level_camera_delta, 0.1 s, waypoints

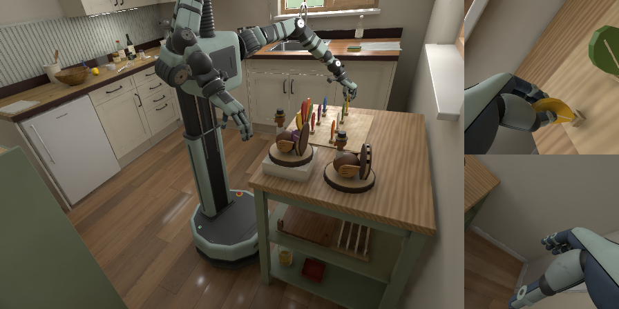R -29 345 650, 0 100 0, 73 0 -68, 81, tips 13 -10 103, 18 89 104, 3 90 105, -11 90 102. L 577 597 1352, 0 100 0, -85 0 53, 3, tips 13 -31 105, 20 -46 106, 5 -46 106, -8 -34 54. Base. Camera 699, -6 55 83, 99 11 0

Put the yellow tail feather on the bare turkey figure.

R500500500500500500500 L500499500501500500497t502484494i498509497m500508496r500500498 B500499500
